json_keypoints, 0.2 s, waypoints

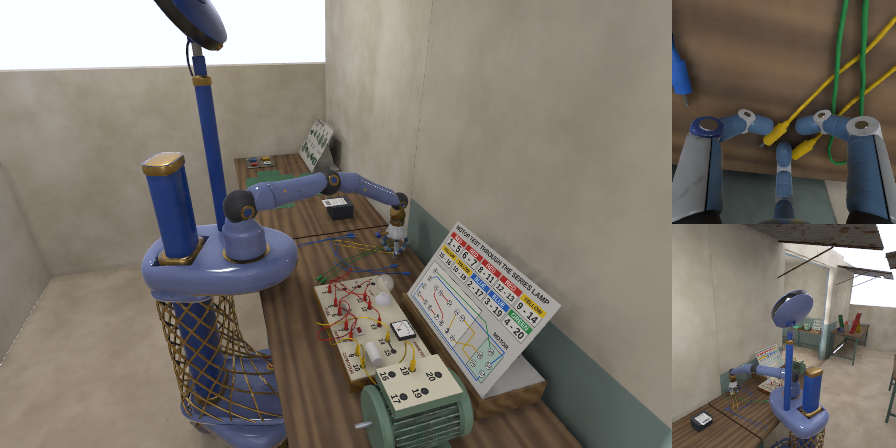R 616 309 -1, 1 0 -100, 4 100 0, 28, tips 0 -22 132, 19 11 132, -19 11 132. Base. Camera 405 -1095 909, -3 88 -48, 100 4 1
{"arm": {"points": [614.8, 309.1, 119.1, 614.6, 284.8, -0.8, 616.6, 332.5, -1.0], "thumb": [0.0, -21.7, 132.5], "index": [19.3, 11.4, 132.1], "middle": [-18.6, 10.8, 132.4]}, "base": [0.0, 0.0, 0.000]}

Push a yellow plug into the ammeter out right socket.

{"arm": {"points": [613.9, 306.6, 114.8, 613.2, 281.9, -5.1, 615.3, 330.2, -5.3], "thumb": [0.0, -22.4, 132.0], "index": [19.5, 11.4, 132.3], "middle": [-18.7, 11.3, 132.9]}, "base": [0.0, 0.2, 0.000]}
